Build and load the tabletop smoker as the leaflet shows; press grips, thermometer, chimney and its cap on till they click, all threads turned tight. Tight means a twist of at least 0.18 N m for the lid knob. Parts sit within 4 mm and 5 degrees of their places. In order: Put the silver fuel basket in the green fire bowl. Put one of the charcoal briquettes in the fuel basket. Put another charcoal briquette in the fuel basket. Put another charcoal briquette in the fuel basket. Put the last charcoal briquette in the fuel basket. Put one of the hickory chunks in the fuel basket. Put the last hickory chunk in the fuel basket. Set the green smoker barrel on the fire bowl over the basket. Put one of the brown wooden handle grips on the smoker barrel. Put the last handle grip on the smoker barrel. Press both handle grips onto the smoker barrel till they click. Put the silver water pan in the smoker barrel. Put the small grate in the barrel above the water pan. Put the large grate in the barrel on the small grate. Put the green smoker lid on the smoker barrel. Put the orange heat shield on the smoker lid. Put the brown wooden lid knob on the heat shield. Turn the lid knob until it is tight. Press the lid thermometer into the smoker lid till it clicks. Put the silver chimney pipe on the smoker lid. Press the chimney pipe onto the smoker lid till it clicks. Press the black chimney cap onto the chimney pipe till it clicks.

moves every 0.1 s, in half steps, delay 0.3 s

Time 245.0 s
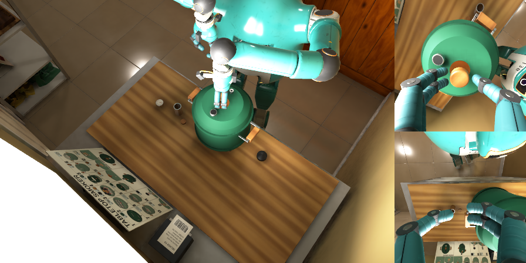C566 R495730434500600499579499439022t500480630i512518630m488519631e434671478 L509730386501600500507500600044t500531645i512469646m488470646e581689385

L500504500500390500500
L498500499497390501500
L501500498499390502500e504474515
L500500500499388502500
L502500501500388500500
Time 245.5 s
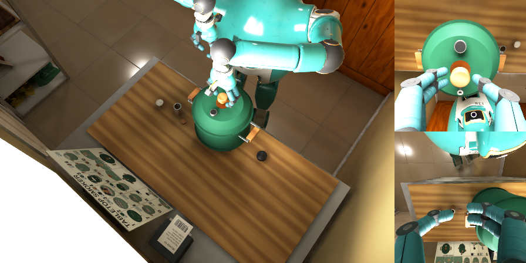C566 R495730434500600499579499439022t500480630i512518630m488519631e434671478 L509730386501600500418501557044t500531646i512469646m488470646e582684388

L500502500500390500500
L498500499500390500500
L500500500500390500500e498474521
L500500500497390501500
L502500501497390501500
